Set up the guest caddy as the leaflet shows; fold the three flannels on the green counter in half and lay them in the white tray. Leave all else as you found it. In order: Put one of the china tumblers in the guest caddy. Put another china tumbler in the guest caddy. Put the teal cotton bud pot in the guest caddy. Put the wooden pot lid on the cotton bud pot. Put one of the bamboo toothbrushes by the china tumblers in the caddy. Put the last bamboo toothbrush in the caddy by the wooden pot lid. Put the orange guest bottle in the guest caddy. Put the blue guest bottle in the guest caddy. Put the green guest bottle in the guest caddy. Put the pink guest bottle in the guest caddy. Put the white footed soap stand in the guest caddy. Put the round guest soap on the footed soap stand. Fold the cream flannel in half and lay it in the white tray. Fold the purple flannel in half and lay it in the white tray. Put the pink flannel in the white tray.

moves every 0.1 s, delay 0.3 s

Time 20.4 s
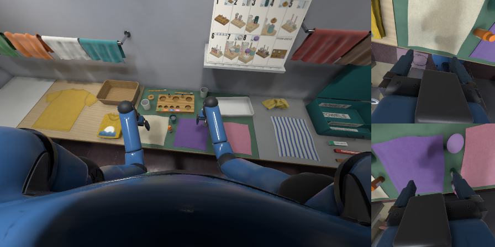C562 R533690355500600500600500493094e548643277 L426683342500600500600500493094e443648267

hold
B502501500
B506504500
B511509500
B517514500
B523517500
B527520500
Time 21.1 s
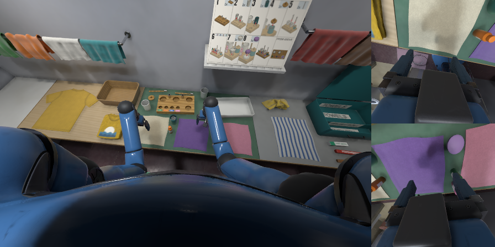C562 R532690355500600500600500493094e547643278 L425682342500600501600500493094e442648268

B530522500
B532524500
B533525500
B534526500
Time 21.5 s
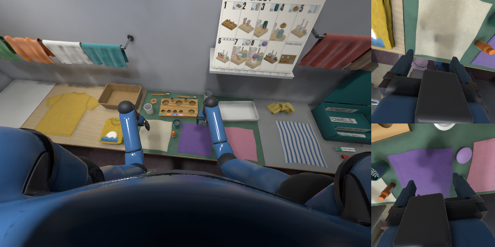C562 R533690355500600500600500493094e548643277 L426683342500600500600500493094e443648267

B533525500
B531524499
B529522499
B526519500
